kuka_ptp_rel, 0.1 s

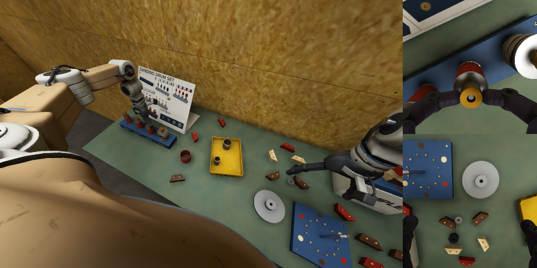R joints 107 28 -99 112 -84 13 83, 356 -201 262, 0 0 -100, 0 100 0, 126, tips 0 -74 146, 0 74 147. L joints 69 56 -76 55 -80 -7 154, 393 535 103, 0 0 -100, -39 -92 0, 21, tips 0 21 129, 0 -17 130. Torso joints 646. Base. Head 28 51. Camera 83 38 659, 55 29 -78, 47 -88 0

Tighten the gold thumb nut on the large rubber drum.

L: PTP_REL {A1 0.48, A2 -0.19, A3 -0.94, A4 -0.34, A5 0.23, A6 0.55, A7 -5.41}
L: GRIP(5.4)
L: SET_index({index_x 0.0, index_y 1.2, index_z 0.6})
